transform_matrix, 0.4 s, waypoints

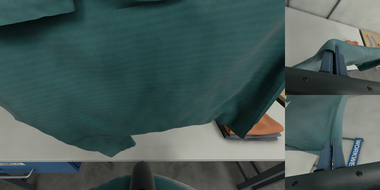R 320 -276 1516, 40 77 -50, 15 48 86, 4. L 318 256 1493, 76 -44 -49, -29 -89 34, 3. Base. Head 0 42. Camera 114 0 1435, 74 0 -67, 0 -100 0
right matrix: -0.904 0.149 0.400 0.320 0.419 0.484 0.768 -0.276 -0.079 0.862 -0.501 1.516; gripper: 0.004
left matrix: 0.583 -0.295 0.757 0.318 0.115 -0.893 -0.436 0.256 0.804 0.341 -0.486 1.493; gripper: 0.003
base: 0.000 0.000 0.000
head: 0.000 0.731

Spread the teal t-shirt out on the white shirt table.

right matrix: -0.913 0.140 0.384 0.292 0.401 0.486 0.777 -0.277 -0.078 0.863 -0.499 1.508
left matrix: 0.578 -0.276 0.768 0.280 0.133 -0.896 -0.423 0.254 0.805 0.347 -0.482 1.485; gripper: 0.005
head: 0.000 0.729
